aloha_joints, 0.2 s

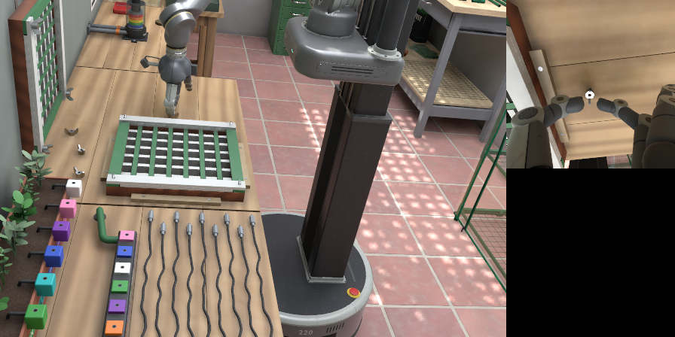R joints 65 83 64 123 -121 78 135, 474 -66 816, -1 -3 -100, -16 -99 3, 20, tips 0 -23 158, 30 121 160, 0 20 160, -30 125 157. Torso joints 851. Base. Camera 484 1468 1600, -16 -83 -54, -99 10 13
[1.138, 1.447, 1.121, 2.141, -2.110, 1.364, 2.356, 0.13, 0.000, -0.023, 0.158, 0.030, 0.121, 0.160, 0.000, 0.020, 0.160, -0.030, 0.125, 0.157, 0.851, 0.000, 0.000, 0.000]

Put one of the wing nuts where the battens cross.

[1.127, 1.468, 1.093, 2.125, -2.133, 1.345, 2.368, 0.13, 0.000, -0.022, 0.158, 0.030, 0.126, 0.156, 0.000, 0.021, 0.160, -0.030, 0.125, 0.157, 0.851, 0.000, 0.000, 0.000]
